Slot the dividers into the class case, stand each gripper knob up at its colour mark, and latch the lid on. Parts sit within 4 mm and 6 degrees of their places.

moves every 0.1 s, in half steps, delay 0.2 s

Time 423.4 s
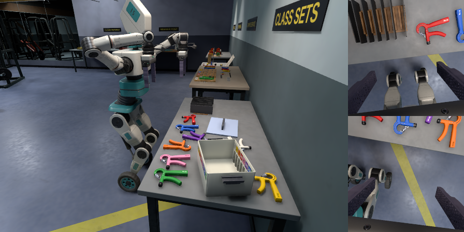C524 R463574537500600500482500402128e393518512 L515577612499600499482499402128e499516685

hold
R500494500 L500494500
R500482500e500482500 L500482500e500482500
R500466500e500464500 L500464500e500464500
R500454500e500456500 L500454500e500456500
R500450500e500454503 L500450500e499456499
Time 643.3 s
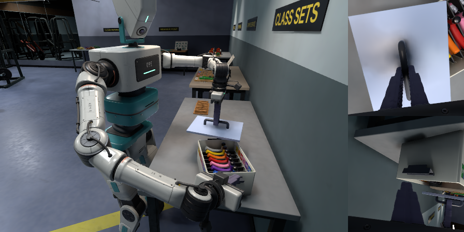C524 R552618380560535572423501564000e446573361 L550608466500600501455500411013e551543540

R500556503 L452498379497576500500
R500530500 L454498381499574499500
L458498390499568499500e455490390
L465498406499558499500e453490409
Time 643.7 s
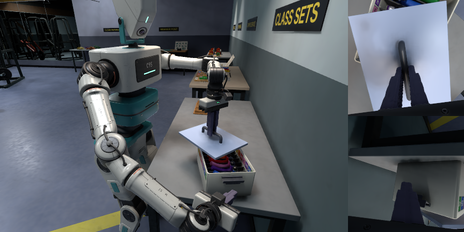C524 R552634380561534572423500564000e454580369 L540608439500600500413500451013e547543513

R500500500 L478498437497540500500e466496439
L491498467497520500500
L500500489
L501500499500502500500
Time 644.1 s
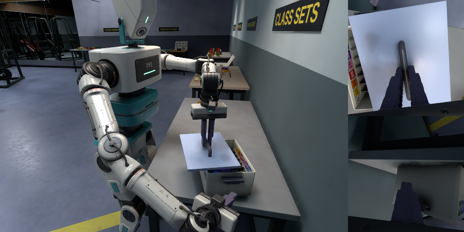C524 R552636380560534572423500564000e455580370 L531608418500600500400500495013e536541492

L501500501500500500500
hold
hold
L513498504
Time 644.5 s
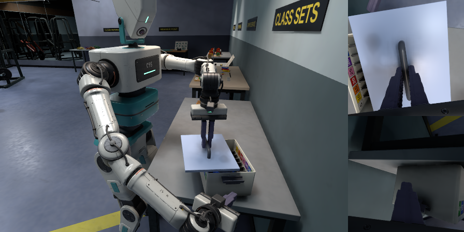C524 R552636380560534572423500564000e455580370 L531608417500600500400500496013e536542492

L528498509
L553502518
L572506525
L575514525
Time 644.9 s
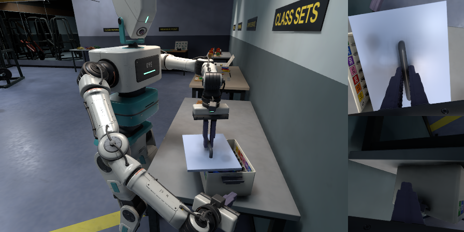C524 R552636380560534572423500564000e455580370 L536608419500600500400500496013e538542495

L562522521
L537528512500498500500
L514530503
L503528500
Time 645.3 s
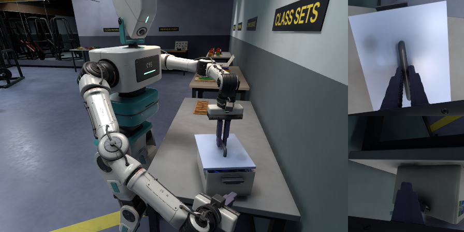C524 R552636380560534572423500564000e455580370 L550612424499600500400499496013e540544498

L499522501
L500512500
L500506500
hold
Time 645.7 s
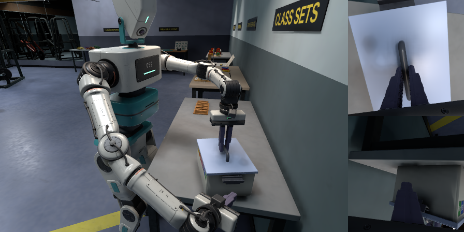C524 R552636380560534572423500564000e455580370 L551618424499600500400499495013e539547498

hold
L500500500
hold
hold
hold
L500500500500500500528
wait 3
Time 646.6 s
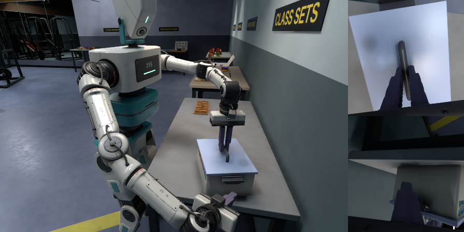C524 R552636380560534572423500564000e455580370 L551618424499600500400499495013e539547498

hold
hold
L500498500
L500492500
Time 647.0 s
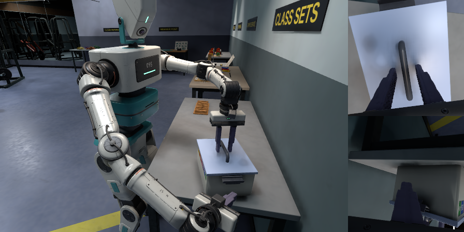C524 R552636380560534572423500564000e455580370 L551618424499600500400499495041e539547498

L500472500
L499436501
L499406504497490500460
L498394513490472501500
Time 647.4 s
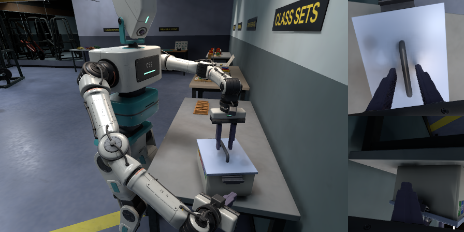C524 R552636380560534572423500564000e455580370 L551611424499600500400499495041e540544498

L500394523480452503500e532456564
L498400533472428508500e537466590
L497416540467414515500e534486604
L497446542464410521500e528510615
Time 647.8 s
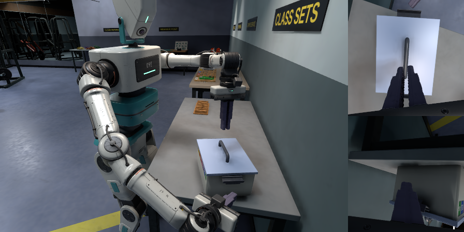C524 R552636380560534572423500564000e455580370 L551590428500599488405497468000e544536506

L498476541463410528500e520530618
L499506542464412535500e508544620
L498524544464414541500
L497530542463418548500
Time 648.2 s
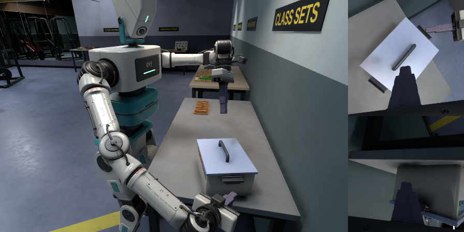C524 R552636380560534572423500564000e456580370 L551580437501592462449467420000e550537532

L497530542461420552500
L498530544462424556500
L498528544462430562500
L498528544462434567500
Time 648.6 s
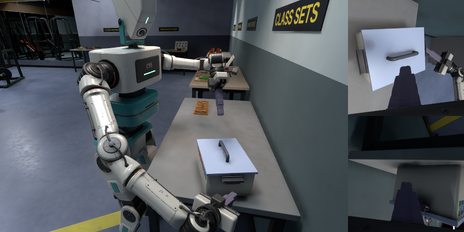C524 R552636380560534572423500564000e455581369 L550587448502576435528437428000e544553565

L497528545461440572500e428518604
L497528545461446574500
L498528544464452574500
L499534540466460569500
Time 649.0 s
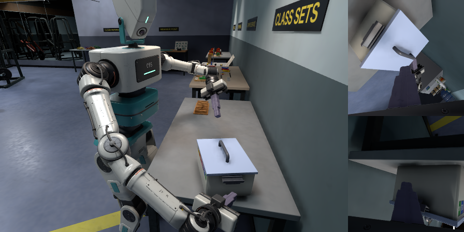C524 R552636380560534572423500564000e455580369 L549593457502557418579449467000e533558583

L501544535469468560500
L502566525478478544500
L501590516487488527500
L499610504
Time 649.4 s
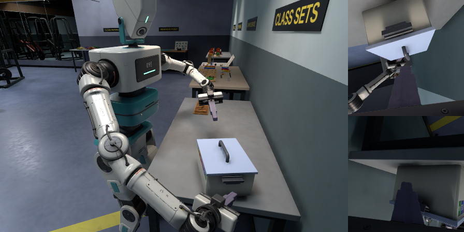C524 R552636380560534572423500564000e455580370 L549602466504538407600491500000e520560595

L497620500499500504500
L497606500
L497584500
L500552500
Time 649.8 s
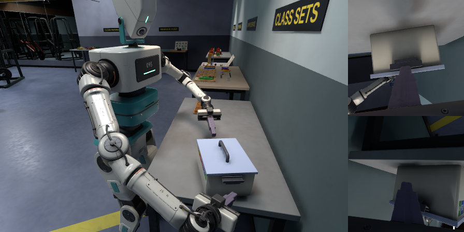C524 R552636380560534572423500564000e455580370 L549626467503534406600501504000e513576592

L500526500
hold
L499502501
hold
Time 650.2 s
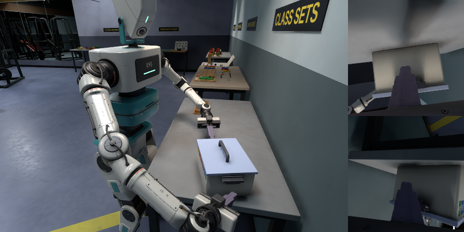C524 R552636380560534572423500564000e455580370 L549636467503534406600500504000e509585588

hold
R500500508 L502500490
R500500517 L502500482
R500500528 L502498470
R498496535 L502494462
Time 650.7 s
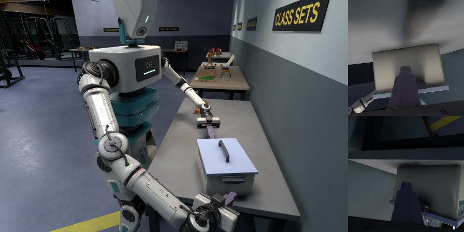C524 R552636381560534572423500564000e455580369 L549636466503534406600500504000e510585588

R498488530 L500488469
R498480518 L500482483
R500474508 L499474496
R500468500 L499466501
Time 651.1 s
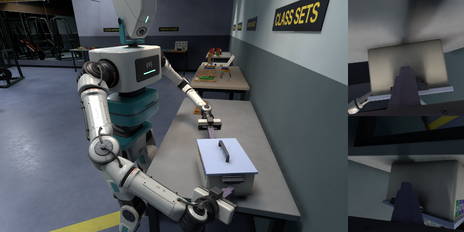C524 R552634388560534572423500564000e447581367 L550634459503534406600500504000e514585584

R500458497 L500456503
R500458503 L499458501
R501472499 L498472507
R503476489 L500478511e505476514
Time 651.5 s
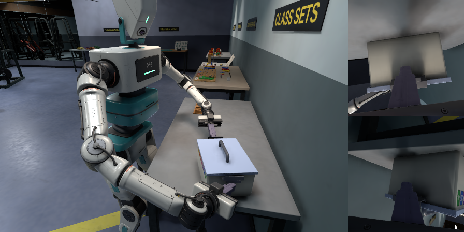C524 R552628386561535572424500564000e445578364 L550627460504534406600500504000e516580587

R500476492 L500478508e505478511
R499480499 L500482503e504486507
R500488508 L499488493
R500492514 L502492484
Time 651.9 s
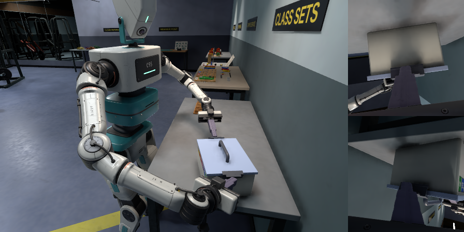C524 R552623385560534572423500564000e445576363 L550623462504534406600500504000e517576589

R498496518 L502494482
R498500521 L502498482
R498502524 L500502480
R498502527 L498504475500500500500
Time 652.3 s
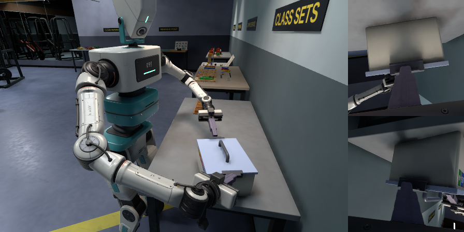C524 R552621387561535571424501565000e442576362 L550621459504534406600500504000e519575588

R498502530 L496504473
R500502531 L496506473
hold
L495508474
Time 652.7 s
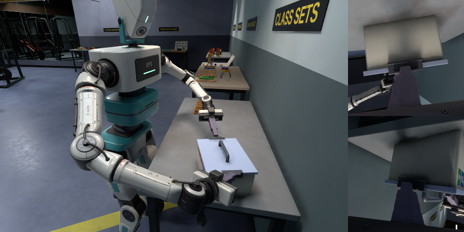C524 R552620388562535570425501566000e441576361 L550620458504534406600500504000e520575588

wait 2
R500508523 L493510479
R500510520 L493510484
R500518514 L494510494
R500524506 L497508508499500501540
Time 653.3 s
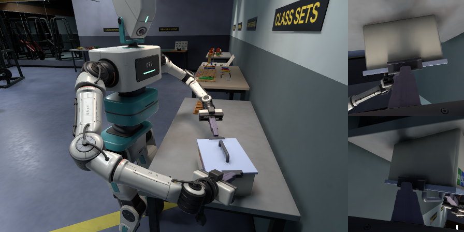C524 R552620388562535570425501566000e441576361 L550620458504534406600500504000e520575588

R499530493 L500506525500500500540
R499532482499496504540 L501498544500500500540
R503508466499498501540 L499484551500500500540
R503486455500500500540 L496472551500500500540
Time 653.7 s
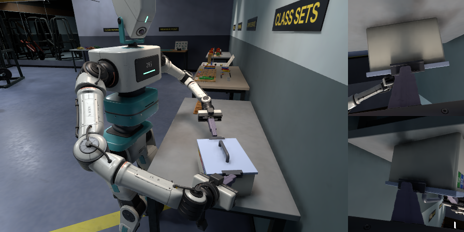C524 R551624387560534572423500564000e445578363 L550621462504534406600500504000e516574591

R501474452500500500540 L498466547500500500532
R502462456500500500540 L498466538
R502456462499500501526 L498472527
R500458466 L498482518
